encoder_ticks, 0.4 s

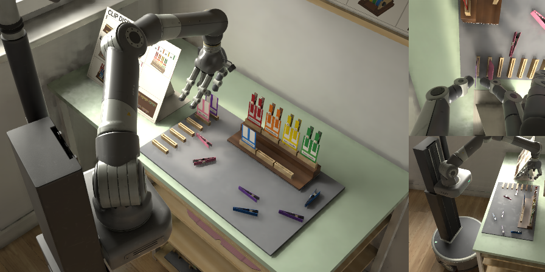R joints -64 61 -52 70 23 83 157, 602 415 137, 0 0 -100, -98 -21 0, 12, tips 0 -19 176, 30 122 159, 0 17 178, -30 119 162. Torso joints 731. Base. Camera -231 -852 1361, 38 61 -69, 84 -54 0
1316,2742,1462,2842,2309,2992,3835,12,0,-19,176,30,122,159,0,17,178,-30,119,162,731,0,0,2048

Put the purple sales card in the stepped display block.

1320,2762,1471,2843,2331,2967,3840,13,0,-19,176,30,125,156,0,17,178,-30,124,157,731,0,0,2048
